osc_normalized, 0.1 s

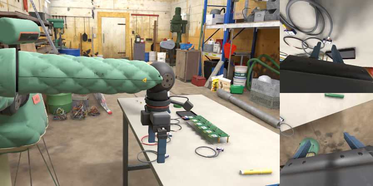R 636 -624 185, 0 0 -100, 0 -100 0, 110. L 879 93 36, 40 -29 -87, 58 81 0, 35. Camera 488 -1224 507, 16 96 -25, 99 -16 2

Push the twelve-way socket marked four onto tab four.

[0.000, 0.000, 0.000, 0.000, 0.000, 0.000, -1.00, 0.009, 0.004, -0.033, 0.001, 0.000, -0.014, 0.35]
